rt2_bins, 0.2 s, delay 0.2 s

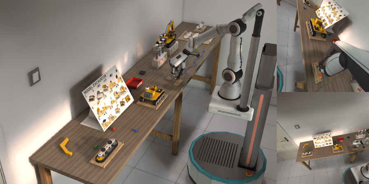R 479 -31 67, 0 -1 -100, 71 70 -1, 0, tips 21 50 176, 23 78 178, 9 62 92, -14 58 82, -30 58 74. Base. Camera -135 2365 1447, 31 -79 -53, -93 -37 0

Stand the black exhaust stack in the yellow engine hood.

0 140 161 139 128 128 113 255 128 128 128 128 128 128 128 129 127 128 128 128 128 129 127 128 128 128
